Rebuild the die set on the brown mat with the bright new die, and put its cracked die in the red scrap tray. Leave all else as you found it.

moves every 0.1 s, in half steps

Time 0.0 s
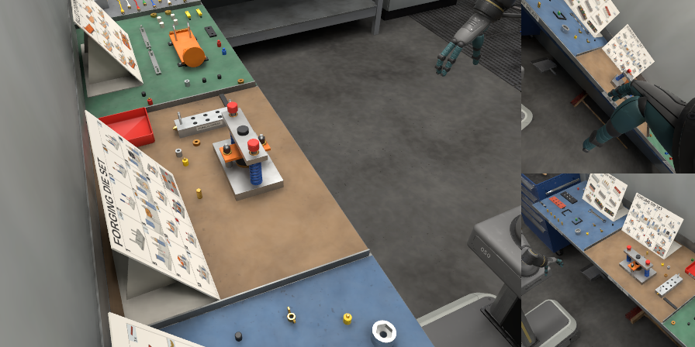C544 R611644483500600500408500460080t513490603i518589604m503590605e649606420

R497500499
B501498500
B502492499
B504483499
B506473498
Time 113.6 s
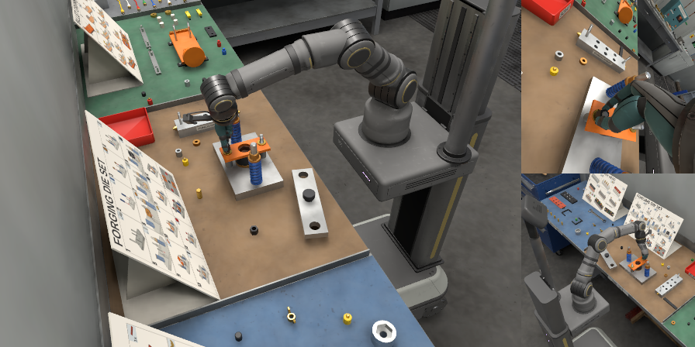C544 R469686470501598482494518598005t513526604i513551605m505537559e544623477

R497498497500350500500i502487495m500500497
R498498496500350500500
R498498496500350500500m500500497
R501498497498352501500
R501498497498352501500
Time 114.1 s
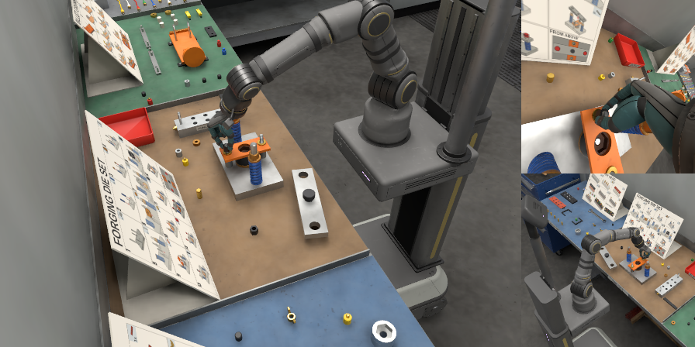C544 R469686469517598493412518544005t514526604i513551605m505537555e555612488

R501498497498352501500m500500498
R502498499498352501500
R502498499498352501500
R502498499498352501500t500510496m500501498
R502498499496352500500
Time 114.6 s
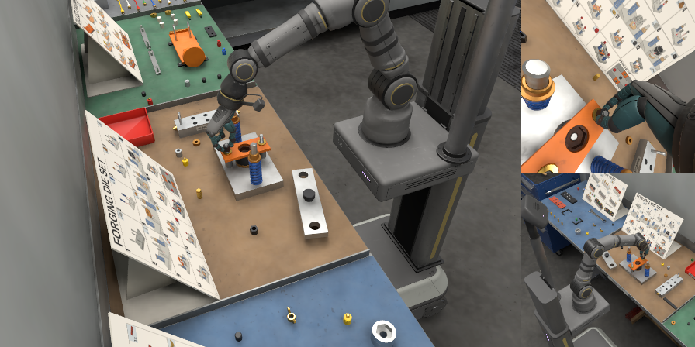C544 R469686469515598511417519447005t514527604i513552605m505538553e555610499

R503498501496352500500
R503498501495352498500
R501498502497352499500
R502498504497352499500
R502498504497352499500
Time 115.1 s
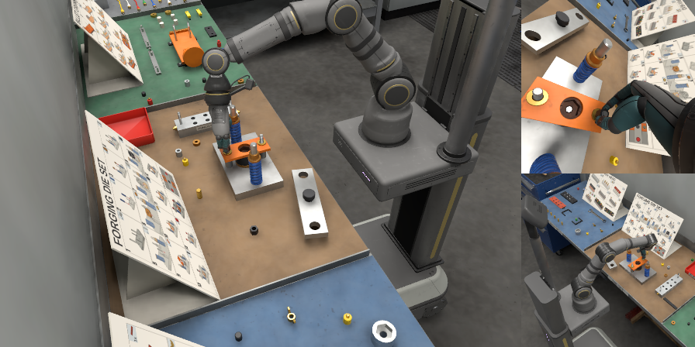C544 R469686469498598518504518402006t514526604i513551605m505538552e541617504

R503498505498352496500
R501498506499352498500
R501498506501352497500
R501498506501352497500
R499498507501360497500
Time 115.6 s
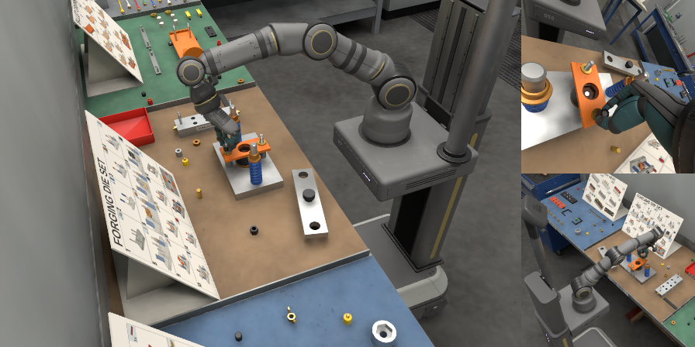C544 R470686469484598508587518454005t514526603i513551605m505538552e527632501

R498496505501398497500
R498494505
R499494503t499510497
hold
hold
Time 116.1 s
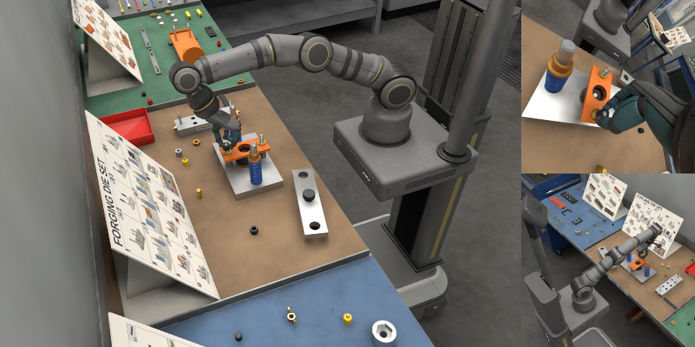C544 R470685469483599502598517487005t513527603i513552605m505538552e524637496

R499496503500500500500
hold
hold
R498498501
hold
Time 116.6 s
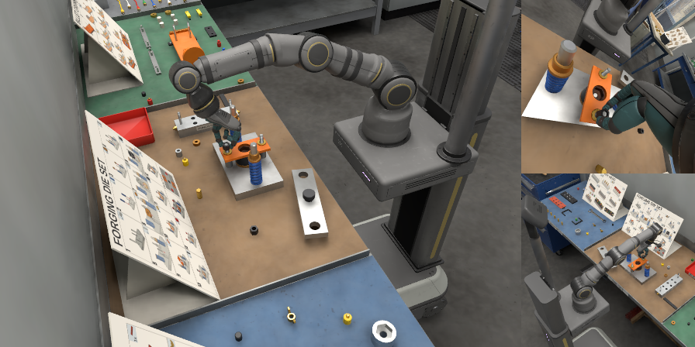C544 R470685469483599502598517487005t512527603i513552605m505538552e524637496

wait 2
R498492501
R498486501t501509498i502487496
R498480501
R499478503t501508498
R499478503i502487496
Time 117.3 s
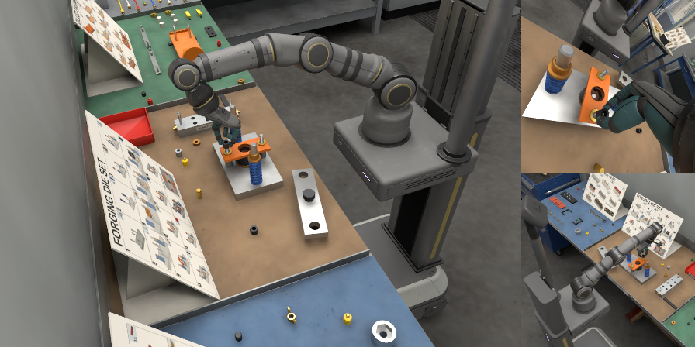C544 R470683469483598502598517487005t513527604i513552606m505538552e524638496

R501474502
R510462493500504500500
R527444483500508500500
R555426466500514500500
R577418451500522500500i502490496
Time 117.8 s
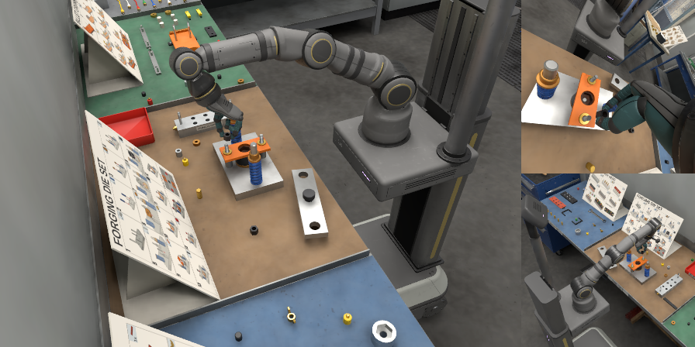C544 R473674467483598503597518484006t513526604i513550605m505538552e527633495

R583428446500540500500
R578446449501558497500
R563468451499574498500
R545484450499582498500
R522494439499586498500
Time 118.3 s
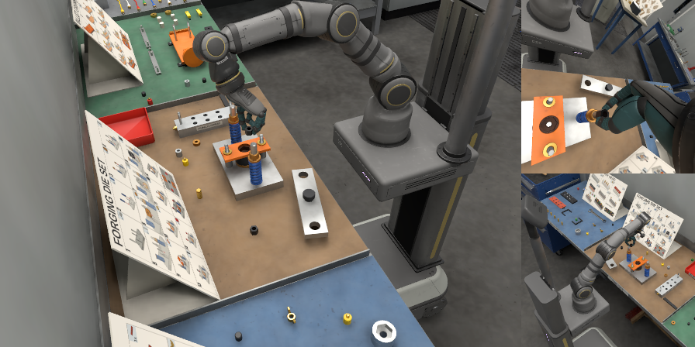C544 R487664456485598510584518449006t513526604i514551605m505538552e540619498

R499500426499588498500
R474506406499590498500
R457514392498588501500
R444536385498578501500
R439562383498566501500
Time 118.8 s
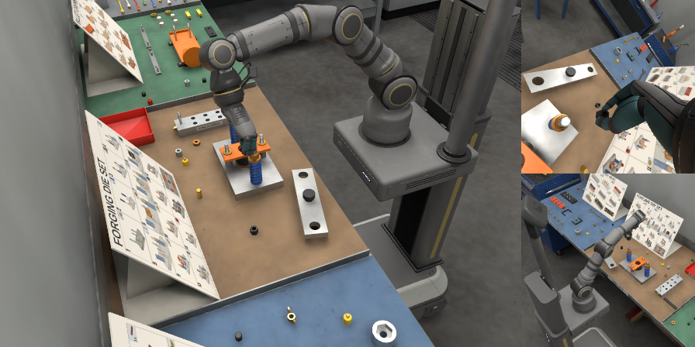C544 R483666438493598517540518410006t513526604i514551605m505538552e540620493

R441588388498550501500
R445608396498540501500
R452620410498530501500t502510497i501490497
R460624424498524501500
R472620449499516503500
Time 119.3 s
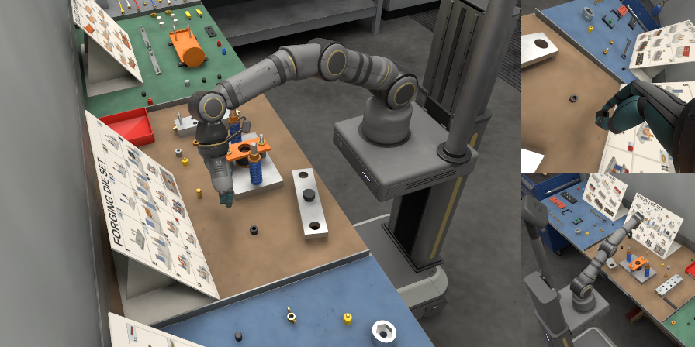C544 R473686418499598518513518402006t513526604i513551605m505538552e530636480

R485610472
R493590490
R497570499
R498548501
R498532501t501507498i501492498
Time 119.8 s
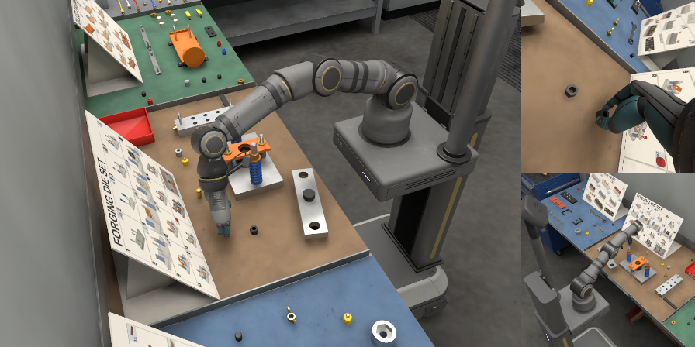C544 R471704414498598518509518402006t513526604i513551605m505538552e528643478

Rt500502499i500497499
Rt500499500i500501500
R501502502t500499500i500501500
R501500502t500499500i500502500
Rt500498500i500503500
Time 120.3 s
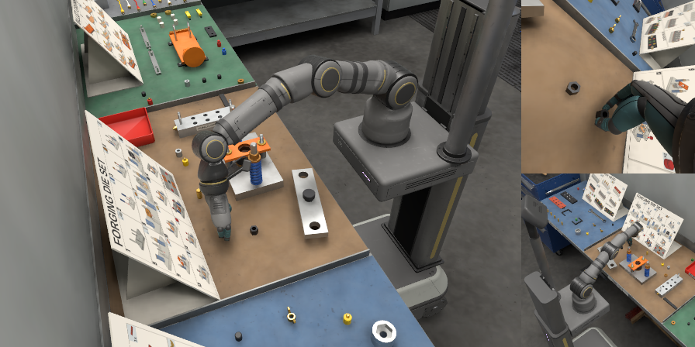C544 R471706414498598517509517402009t513524604i513552605m505538552e528643478

Rt500495500i500507500m500500501
Rt500495500i500508500m500497503
Ri500509500m500499505
Rt500499500i499507500m500500505
Ri499506500m500500505
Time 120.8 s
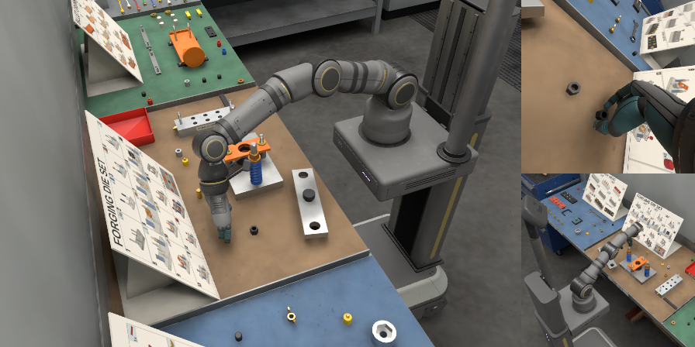C544 R471706414498598517509517402016t513519604i513559605m505537557e528643478

R498488501i499505501m500500505
R498462501m500500504
R500432509i500502501
R504408522i500497500
R507392548499498498500i500496500
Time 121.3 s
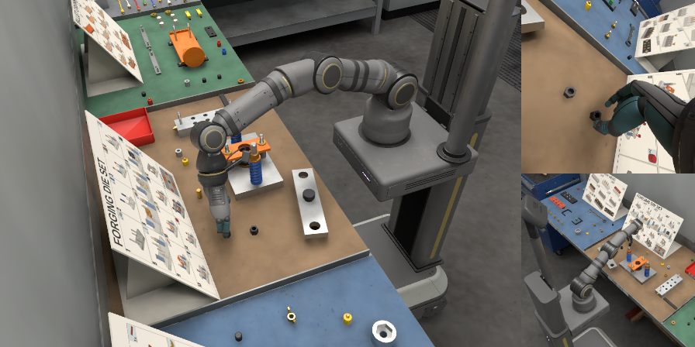C544 R471698415498598517509517402018t513519604i512563606m505537562e529640479

R512384578497496499500i500496500
R516384605497494497500
R520386623495492498500
R521404636490484498500e547422577
R522430646485474496500
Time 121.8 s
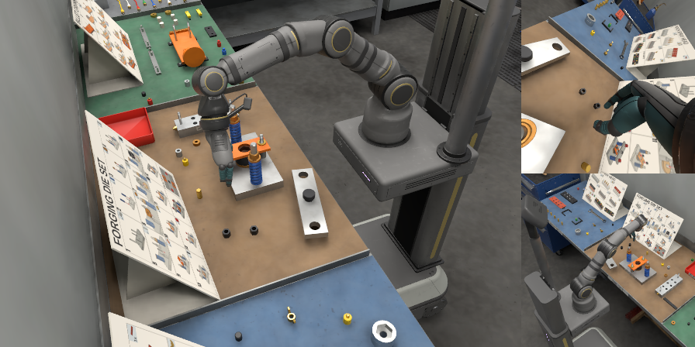C544 R474675434498599514513514402016t513519604i512560606m505537562e536623492

R522458657482470495500
R524480665484474494500
R525506658486478493500
R521532640489482494500
R516554605491486495500
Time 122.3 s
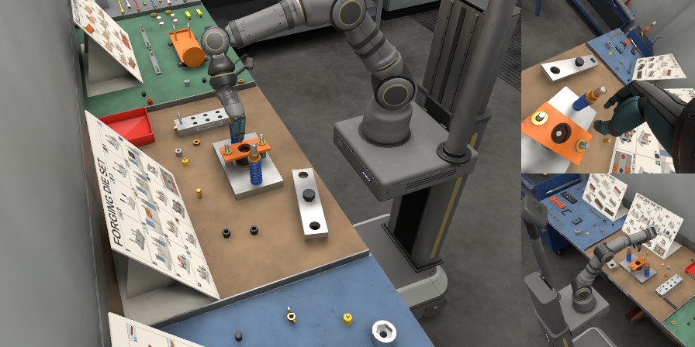C544 R479672465499600503530503405016t513519604i512560606m505537562e544615507

R509564566
R504556533
R501536513499498498500
hold
R500504500500498500500
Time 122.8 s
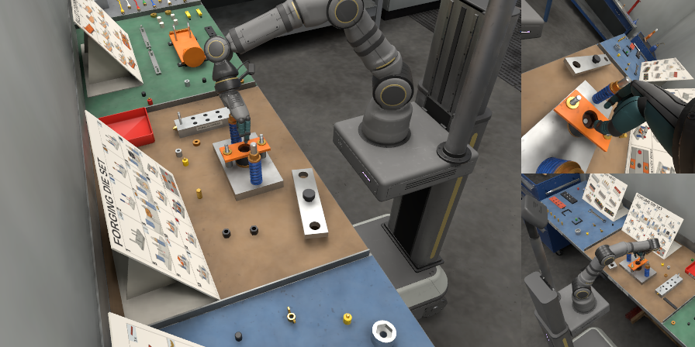C544 R481681473500600500534500406016t513519604i512560606m505537562e543616510

hold
R500500500
hold
Rt500497501i501504501m500500504
Rt500488502i501513501m499501516
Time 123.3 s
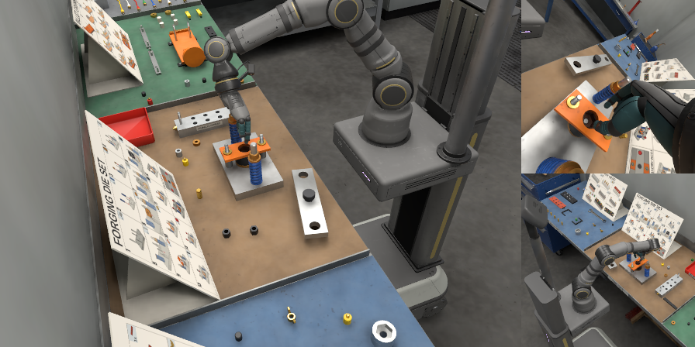C544 R481681473500600500534500406019t513517605i513562606m505536565e543616510

Rt500478501i504522500m498524537
Rt500476499i504524498m500542537
Rt500482497i505515498m501549524
Ri504508498m502530507
Rm501516500
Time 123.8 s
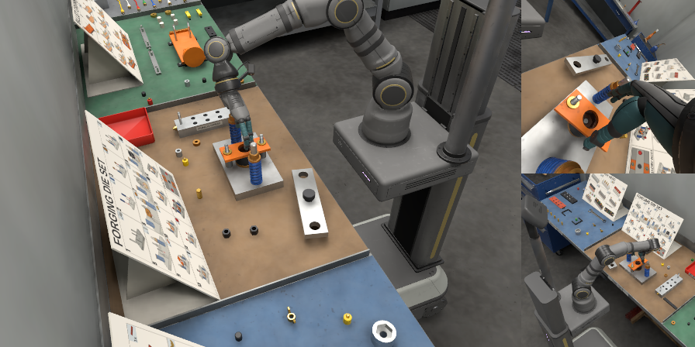C544 R481681473500600500534500406080t513491604i519588605m505585606e543616510

hold
hold
R500508500t500508501i501495501m500495500
R500518500m500495500
R500526500t500507501i500496500m500495500
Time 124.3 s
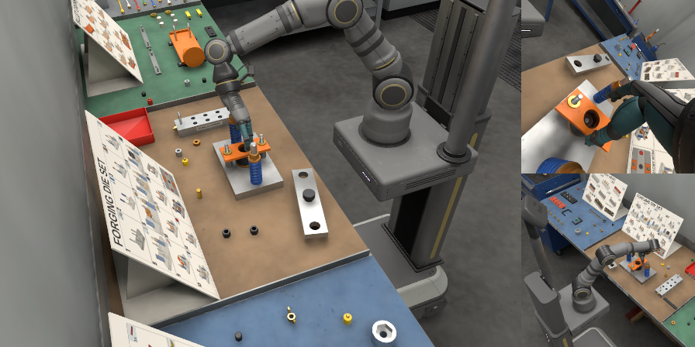C544 R481683473500600500534500406073t513497604i520581607m505584605e543616510

R500530500i500501499m500495500
R500534500i500503498
R500538500i500503498
R500536500i500503498
R500530500t500503500i500503498m500497500
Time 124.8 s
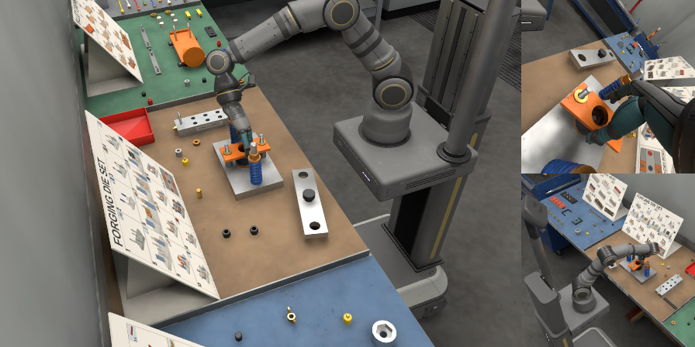C544 R481690473500600500534500406068t513499604i519579607m505580605e541617510

R500520500t500505500i501508498m500495500
Rt500505500m500495500
Rt500505500m500495500
Rt500505500i500503499m500495500
Rt500505500m500495500
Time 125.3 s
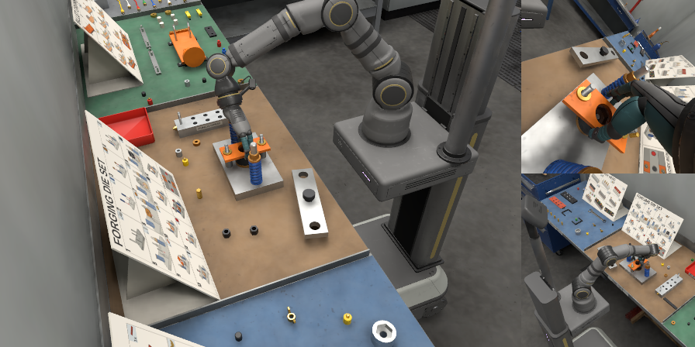C544 R481692473500600500534500406062t513505604i520587605m505572605e541618510

Rt500501500m500495500
Rt500504500i500499500m500498500
Rt501514499i500494501m500494499
Rt501523497i499490502m500490498
R500498500t502526497i499491502m500488498
R499494498t502525496i500495501m500486497
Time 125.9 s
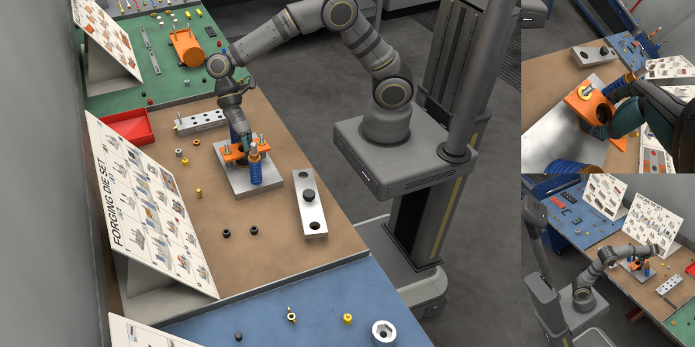C544 R481692474500600500534500406052t513509604i519575608m506572605e541618510

R501490497i500497500m499484497
R501486497
R501480497
R501476497
R501474497
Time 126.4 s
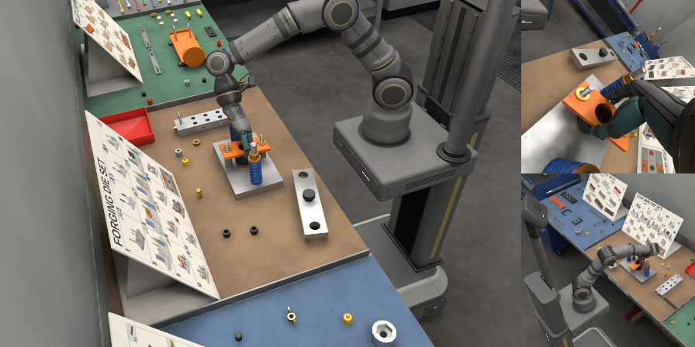C544 R481690474500600500535500406051t513509605i519574608m505572606e541617510

R501474497
R501472497
R501472497
R501472497
R501474497
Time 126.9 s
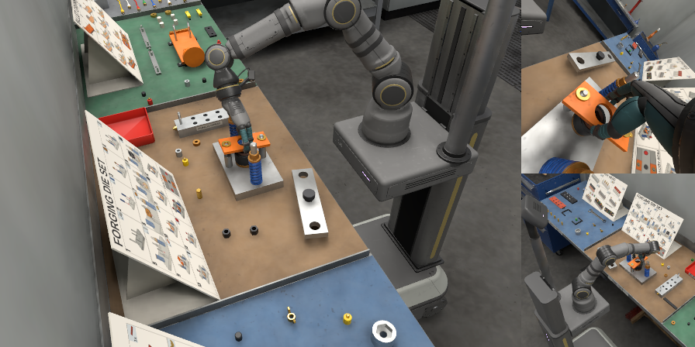C544 R481686474500600500535500406051t513509605i519574608m505572606e542616510

R501474497
R498474496
R498472496
Rt500524496m500483496
R499492503t500512496i500493498m500488497
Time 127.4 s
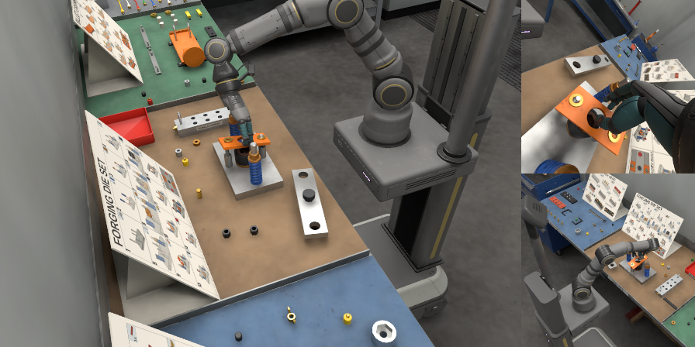C544 R481681473500600500535500406023t514530601i519572608m505561604e543616510

Rt500508498i500492498m500490498
Rt501507497i500492497m500493499
Rt499489505i501511499m501503504
Rt498490506i501507500m501501504
Ri501500500m500500503
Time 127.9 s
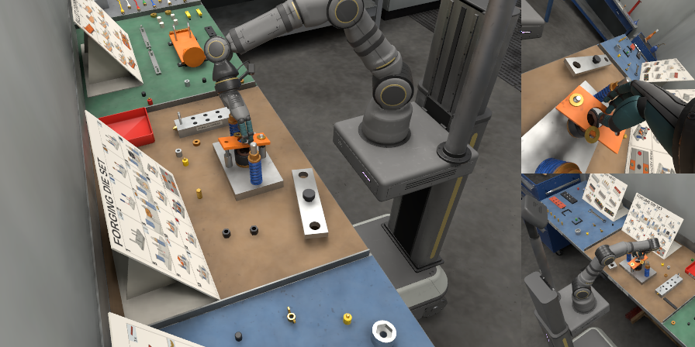C544 R481681473500600500534500406020t513530603i520572606m506554605e543616510

Rt500500501i500497499m500495500
Rt500505500i500496500m500494500
Ri500495500m500494500
Rt500504500m500495500
Rt500504500i500495500m500494500
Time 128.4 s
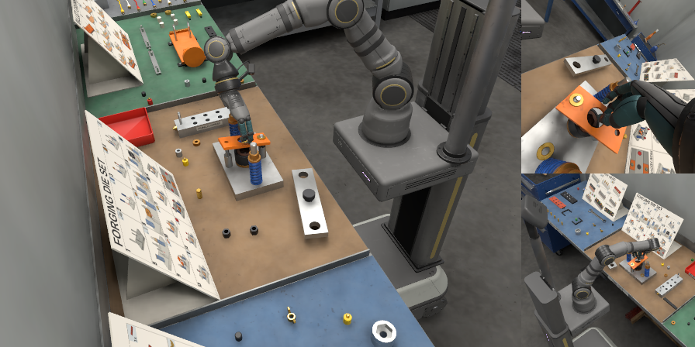C544 R481681473500600500534500406010t513532605i520564606m505546606e543616510

Rt500504500i500494500
Rt500504500i500494500
Rt500497500i500489500m500507499
R501494502498500501500t500488500i500497500m501515501
R502488504495500503500t500482500i500505500m500517500
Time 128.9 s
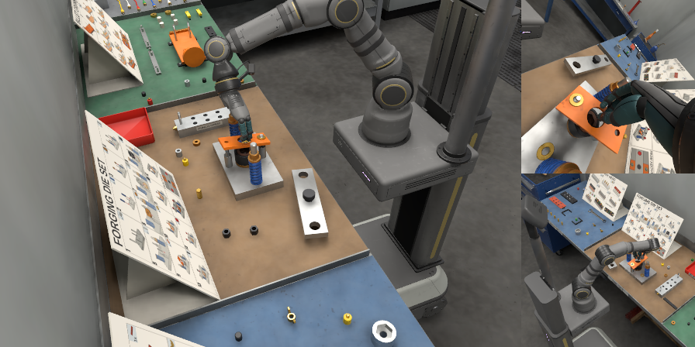C544 R481681473500600500534500406007t513532605i520554606m506549606e543616510

R505488506489500505500t500480500i500514500m500518500
R507490510482500508500t500480500i500517500m499517499
R508496512478500510500t500481499i500518499m499518499
R509498514476500511500t500485499i500513499m500514499
R510498513477500513500
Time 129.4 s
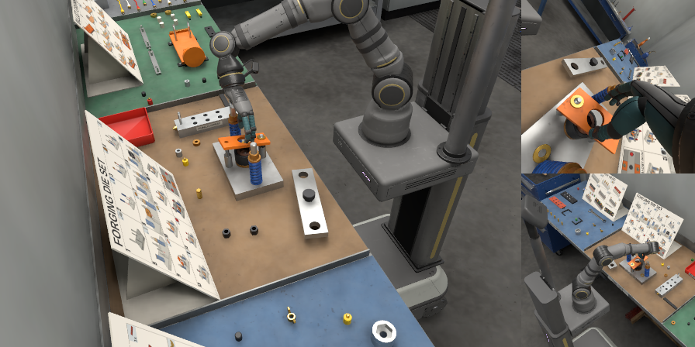C544 R482679474494599489535491407061t513503605i520577605m505577605e547613512

R510500511477502513500i500503500m500503500
R506500508483502510500
hold
hold
R500500500499500498500
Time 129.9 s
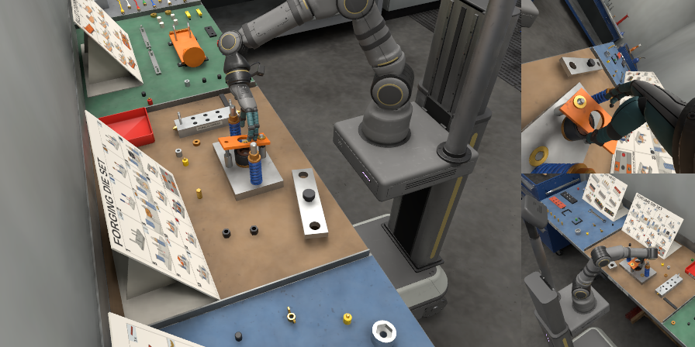C544 R483679476488597478535484408068t513499604i520580605m505580605e550612514

hold
R500500500500498500500
hold
hold
R501498502500500500500
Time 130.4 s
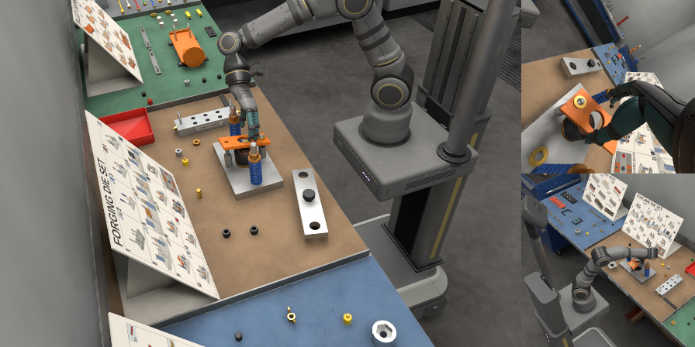C544 R483679476488597478536484408068t513499604i520580605m505580605e550612514

hold
hold
R498500501
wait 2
R498510496
R497520495
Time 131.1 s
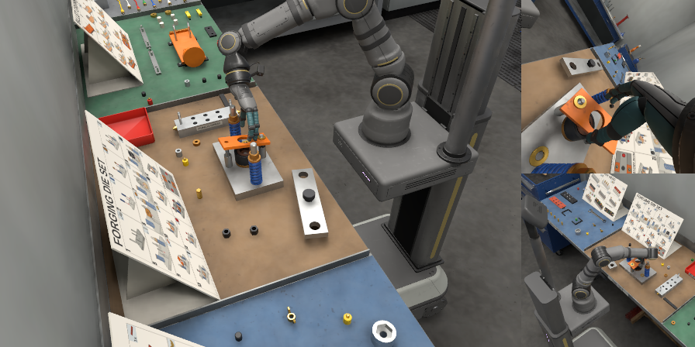C544 R483679476488597478535484408068t513499604i520580605m505580605e550612514

R497528493501500497500
R495528494
R495526494
R496522495500500500500t500504500i500497500m500497500
Rt500507500i500494500m500495500
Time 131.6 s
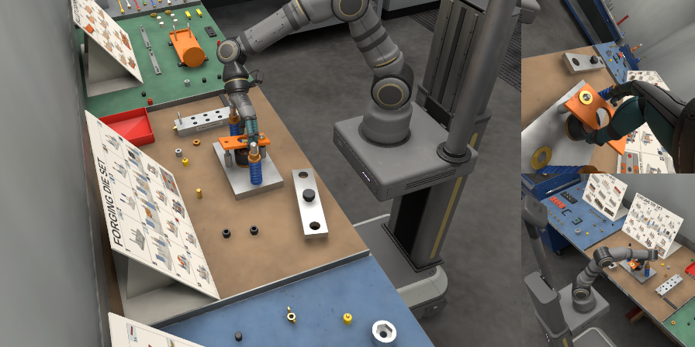C544 R482685474489597478535484408067t513499604i520579605m505579605e547614514

R499508498m500495500
Rt500506500i500494500m500495500
Rt500506500i500494500m500495500
Rt500501500i500494500m500495500
Ri500499500m500495500
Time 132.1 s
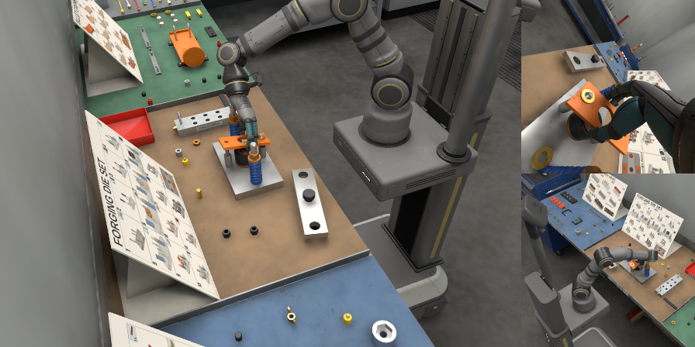C544 R482686474489597478535483408053t513505604i520571605m505572605e547614514

Rt500505500i500498500m500499500
Rt500516499i499494500m500495499
Rt501526497i499489499m500491498
Rt502527496i499487499m500489498
Rt502527496i499486499m500488498
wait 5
R499500498
hold
hold
R499500498503500501500
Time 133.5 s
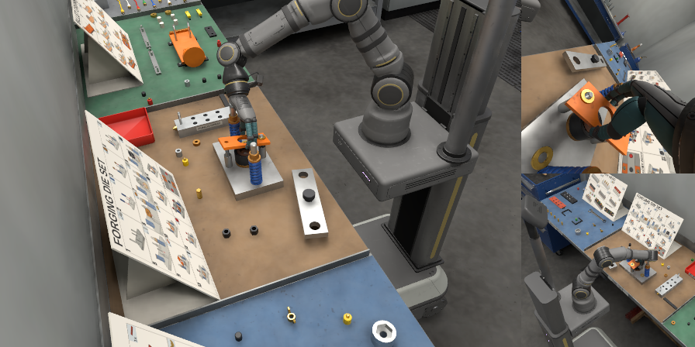C544 R482686474489597478535484408050t513507604i520570606m506570605e547614514

R499498498510502502500
R500496496515502504500
R500496496520502504500
R500494496521502501500
R498494496522502501500
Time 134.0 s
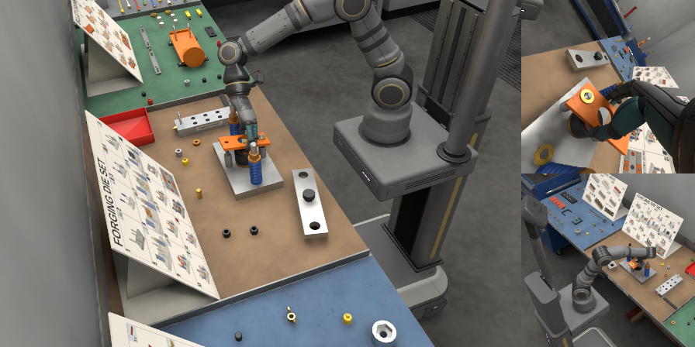C544 R482686474487598488534493406050t513507604i520570606m506570605e549613512

R498492496519500498500
R499490498515500493500
R497488499508498490500
R497488499508500488500
R497488499505500487500
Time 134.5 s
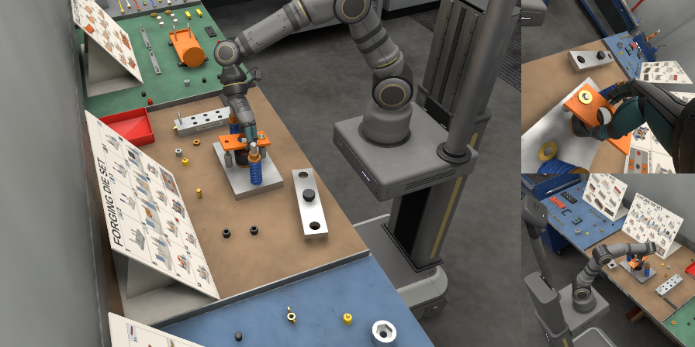C544 R482685474492600498535501406050t514507605i520570606m506570605e547613510

R500500500500500500500
R501500502
hold
hold
hold
